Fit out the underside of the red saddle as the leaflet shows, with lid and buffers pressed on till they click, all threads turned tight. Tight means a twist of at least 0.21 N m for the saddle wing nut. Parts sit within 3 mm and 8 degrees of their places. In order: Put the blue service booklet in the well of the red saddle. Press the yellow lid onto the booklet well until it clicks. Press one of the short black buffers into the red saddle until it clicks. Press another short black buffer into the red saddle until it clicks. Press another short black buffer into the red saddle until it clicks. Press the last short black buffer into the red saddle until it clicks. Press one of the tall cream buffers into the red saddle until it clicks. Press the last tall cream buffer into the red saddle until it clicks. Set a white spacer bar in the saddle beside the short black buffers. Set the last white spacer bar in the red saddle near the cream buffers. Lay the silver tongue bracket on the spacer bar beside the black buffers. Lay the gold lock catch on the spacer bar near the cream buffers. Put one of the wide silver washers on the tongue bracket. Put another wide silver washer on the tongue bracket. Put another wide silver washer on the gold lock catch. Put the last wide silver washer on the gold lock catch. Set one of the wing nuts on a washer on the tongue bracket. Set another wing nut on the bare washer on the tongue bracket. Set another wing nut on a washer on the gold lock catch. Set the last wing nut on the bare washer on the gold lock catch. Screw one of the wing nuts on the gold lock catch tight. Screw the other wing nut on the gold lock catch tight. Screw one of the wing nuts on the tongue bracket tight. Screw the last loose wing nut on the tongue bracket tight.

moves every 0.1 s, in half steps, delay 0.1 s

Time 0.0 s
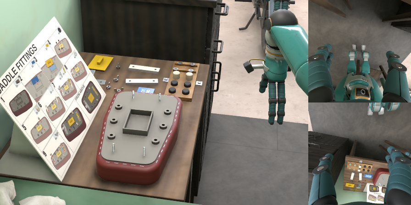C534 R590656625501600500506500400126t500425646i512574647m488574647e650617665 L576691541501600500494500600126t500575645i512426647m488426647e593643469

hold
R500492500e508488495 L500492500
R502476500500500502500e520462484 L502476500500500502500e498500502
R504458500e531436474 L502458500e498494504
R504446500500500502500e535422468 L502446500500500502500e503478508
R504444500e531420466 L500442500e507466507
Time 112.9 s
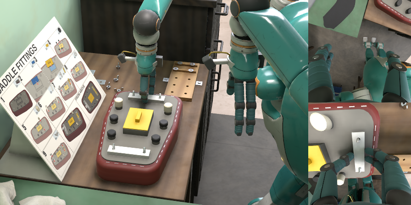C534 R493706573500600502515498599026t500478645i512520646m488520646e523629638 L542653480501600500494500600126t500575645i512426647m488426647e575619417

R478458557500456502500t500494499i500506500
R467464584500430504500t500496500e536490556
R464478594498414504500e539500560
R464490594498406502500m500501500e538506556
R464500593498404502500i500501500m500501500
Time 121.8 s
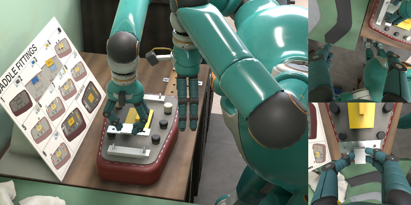C534 R481692511502600509599500485023t500481645i512520646m488520646e496620578 L514653483501600500494500600126t500575645i512426647m488426647e547618421

R502508480
hold
R498498500
hold
R500500500
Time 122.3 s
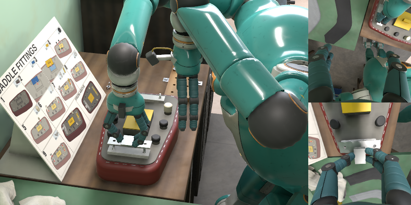C534 R482694505502600508599499484023t500481645i512520646m488520646e498623572 L514653483501600500494500600126t500575645i512426647m488426647e547618421

hold
hold
hold
R498508500506500501500
R498516500510500501500
R500522500
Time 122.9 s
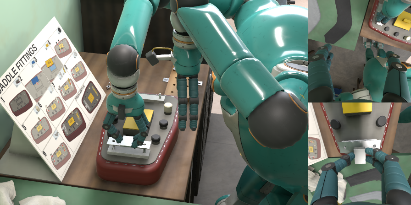C534 R482695505502599510599500484023t500481645i512520646m488520646e498624571 L514653483501600500494500600126t500575645i512426647m488426647e547618421

R500522500
R500522502
R500520500
hold
R500502500
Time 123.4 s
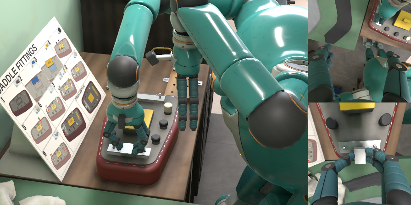C534 R482700505502599513599501484023t500481645i512520646m488520646e498627569 L514653483501600500494500600126t500575645i512426647m488426647e547618421

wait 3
Rt500508497i500494498m500494498
R500500500t500500501i500499500m500499500
R500498500t500498500i500502500m500501500
R500494500t500497500i500503500m500503500
R500476500t500497499i500504500m500504500
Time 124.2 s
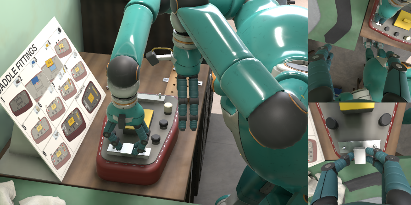C534 R482700505502599513599501484027t500478646i512522646m488522647e498627569 L514653483501600500494500600126t500575645i512426647m488426647e547618421

R500460500t500497500i500504500m500504500
R500468500t500496500i500502500
Ri500501500
hold
hold
Rt500499500i500501500
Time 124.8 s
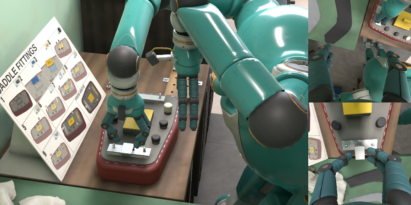C534 R482694505502599513599501484035t500473645i512525646m488526647e499624569 L514653483501600500494500600126t500575645i512426647m488426647e547618421

Rt500493502i500508502m500507502
Rt500477505i500523504m500522504
Rt500463502i500536502m500538502
Rt500459498i500537499m500539499
Ri500529496m500529496
hold
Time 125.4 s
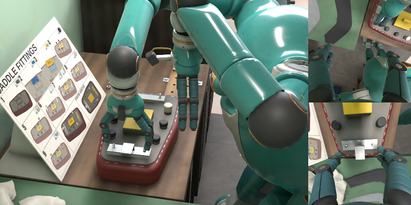C534 R482694505502599513599501484088t500447650i512551650m488552651e499624569 L514653483501600500494500600126t500575645i512426647m488426647e547618421

Rt500495498
hold
R498498504t500503500i500496500m500497500
R496488521500502500500t500512500i500488500m500489500
R493478545500506500500m500489500
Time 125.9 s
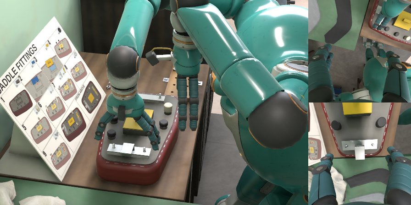C534 R482694505502599513599501484126t500426646i512572647m488573647e499624570 L514653483501600500494500600126t500575645i512426647m488426647e547618421

R488480576498514500500t500510499i500489499m500490499
R483488602496520498500t500507499i500489499m500490499
R481496619494526499500t500506500i500489500m500489500
R479500623494532501500t500505500i500488500m500488500
R479502623494534503500t500506500i500494500m500489500e499476623
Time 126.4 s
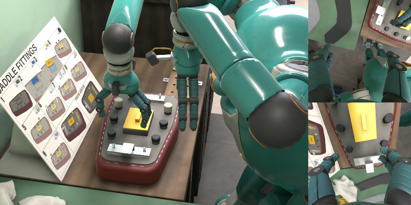C534 R478691527503600509595500470096t500441646i512554646m488555647e493617593 L514653483501600500494500600126t500575645i512426647m488426647e547618421

R479502621494536501500t500507500i500495500m500496500
R479502621494540501500t500508500i500496500m500496500
R479508623494542503500i500499500m500499500
R479504623494542505500t500506500i500491500m500491500
R479504621494542505500t500500499i500498500m500498500
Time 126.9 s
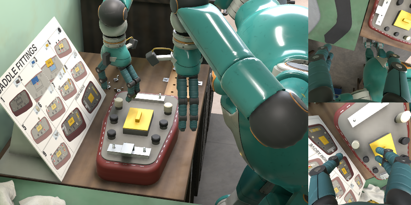C534 R473691556503600503581499441079t500450646i512546646m488546647e496613627 L514653483501600500494500600126t500575645i512426647m488426647e547618421

R477506621495544507500t500503500i500499500
R477506621495546507500t500509499i500493499m500493499e555506595
R477508621495546507500t500523497i500483498m500483498e560506588
R475510619495544507500t500499500i500502500m500502500e559514580
R471508618495542509500t500493501e558516570
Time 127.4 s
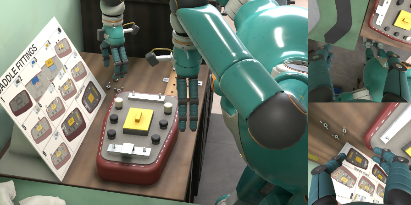C534 R466694593496600496547498412058t500462645i512536646m488536646e509615655 L514654483501600500494500600126t500575645i512426647m488426647e546619421

R469518618497542508500e551520557
R456518611499542508500t500495500
R441520603499540508500
R423526587499538508500
R407530571501536508500
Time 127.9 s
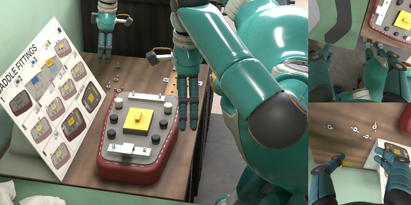C534 R455697623487599496510497401071t500455645i512543646m488543647e521620669 L514653483501600500494500600126t500575645i512426647m488426647e547618421

R395534554501532506500
R392534540501528506500e438522452
R401538531501522506500
R416540523501516506500
R447542512500508504500
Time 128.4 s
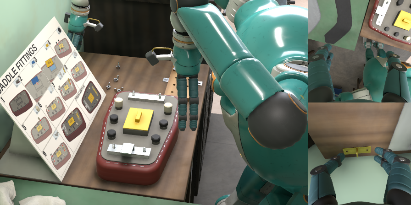C534 R431705637482598500483497401072t500455645i512543646m488544647e508626660 L514653483501600500494500600126t500575645i512426647m488426647e547618421

R476536503
R494522499
hold
hold
hold
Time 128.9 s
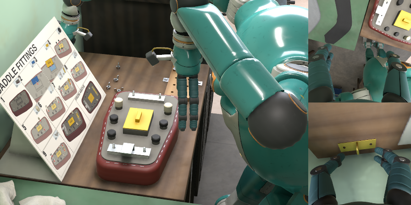C534 R422714639480598501478496403072t500455645i512543646m488544647e503632655 L514653483501600500494500600126t500575645i512426647m488426647e547618421

hold
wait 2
R502518500
R504534500502500500500
R504540500
R500532500
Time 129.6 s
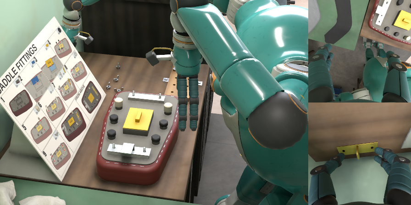C534 R422718639480598502478497402072t500455645i512544646m488544647e502634655 L514653483501600500494500600126t500575645i512426647m488426647e547618421

R500520500
hold
R500508500500502500500
hold
hold
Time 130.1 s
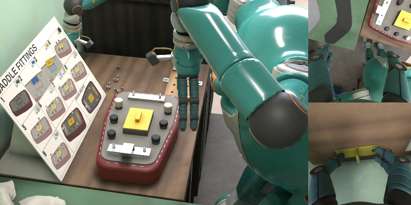C534 R422721639479598503477498403072t500454645i512543646m488544647e502635655 L514653483501600500494500600126t500575645i512426647m488426647e547618421

R512508497i500501501
R522508496t500501501
R530506495
R534506496
R532504496498500500500
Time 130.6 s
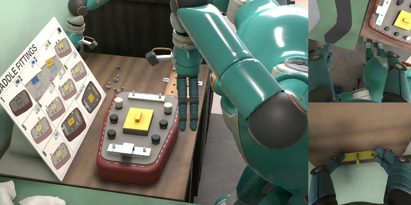C534 R427721638479598503477498403072t500455646i512545647m488544647e503633657 L514653483501600500494500600126t500575645i512426647m488426647e547618421

R530500495
R530500495
R530500495
R530502495
R528500495t500500499
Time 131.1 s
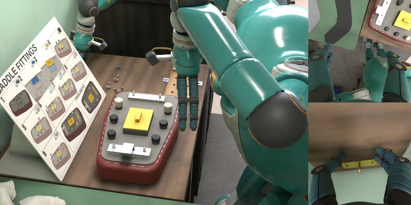C534 R434721637479598502477497403072t500455646i512544647m488544647e508631662 L514653483501600500494500600126t500575645i512426647m488426647e547618421

R524496495498498498500
R516490498
R508492499500500500500
hold
R500500500
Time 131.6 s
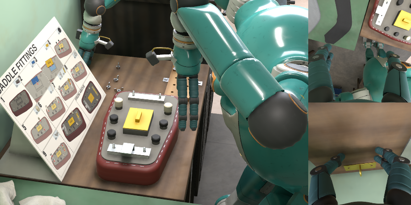C534 R439720636479598502478497402072t500455645i512544647m488544647e512629664 L514653483501600500494500600126t500575645i512426647m488426647e547618421

hold
hold
R490496501t500505493i500492490m500492489
R478492504t500510488i500488485m500488484
R475492507502498500500t500511485i500489485m500489485
R475494507t500510490i500490491m500490492e482498482
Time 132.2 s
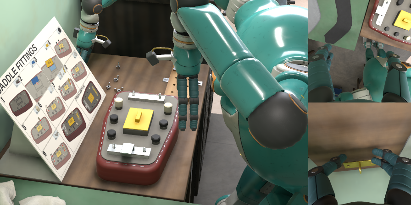C534 R437719637479598502478497403059t500460640i512536640m488535638e511629664 L514653483501600500494500600126t500575645i512426647m488426647e547618421

R472496505502498500500i500490497m500490498e482502482
R472498505502496500500i500490499m500488500e482508484
R473500507502496500500t500503500i500495500m500495500
R473504509504498500500t500505500i500495500m500495500
R473504507t500508500i500495500m500497500
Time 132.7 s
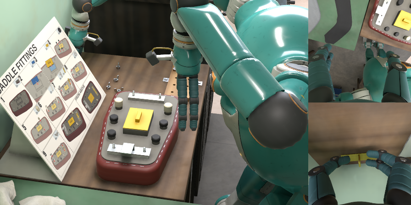C534 R429718639480598503481499402034t500471630i512523631m488521631e506630659 L514653483501600500494500600126t500575645i512426647m488426647e547618421

R474506505502498500500t500505500
R476510505502498500500t500504500
R480512504t500503500i500499500
R488508503t500500499i500499499m500499499
Rt500504497i500496498m500496498
